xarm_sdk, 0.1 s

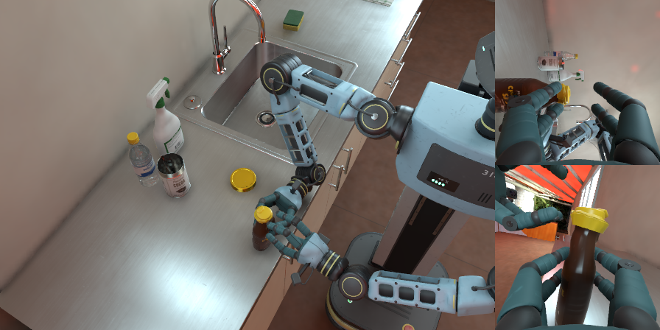R 345 -396 99, 99 -15 8, -17 -96 23, 22, tips 20 -15 129, 19 23 132, -19 21 131, -19 -24 131. L 378 -346 189, -15 -99 5, 1 5 100, 44, tips 19 30 131, 19 -30 131, -19 -30 131, -19 29 131. Camera 824 -126 1138, -49 -32 -81, -49 87 -4
right.set_servo_cartesian([345.3, -395.8, 98.6, 70.6, -76.1, 100.1])
right.set_gripper_position(170)
right.move_thumb(20.0, -15.3, 129.3)
right.move_index(18.6, 23.2, 132.0)
right.move_middle(-18.6, 21.3, 130.6)
right.move_ring(-18.6, -23.6, 131.1)
left.set_servo_cartesian([378.4, -346.5, 188.9, 86.9, 0.0, -8.7])
left.set_gripper_position(332)
left.move_thumb(18.8, 30.0, 131.3)
left.move_index(18.6, -29.9, 131.1)
left.move_middle(-18.6, -29.5, 131.4)
left.move_ring(-18.6, 29.4, 131.4)

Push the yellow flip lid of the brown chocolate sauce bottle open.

right.set_servo_cartesian([344.3, -397.8, 87.4, 76.3, -76.1, 94.7])
right.set_gripper_position(54)
right.move_thumb(18.4, -2.4, 123.6)
right.move_index(18.6, -7.8, 117.5)
right.move_middle(-18.6, -5.3, 118.9)
right.move_ring(-18.6, 5.9, 118.9)
left.set_servo_cartesian([377.2, -363.8, 186.5, 87.0, 0.1, -8.5])
left.set_gripper_position(334)
left.move_thumb(18.8, 30.1, 131.6)
left.move_index(18.6, -29.7, 131.4)
left.move_middle(-18.6, -29.9, 131.5)
left.move_ring(-18.6, 29.8, 131.5)
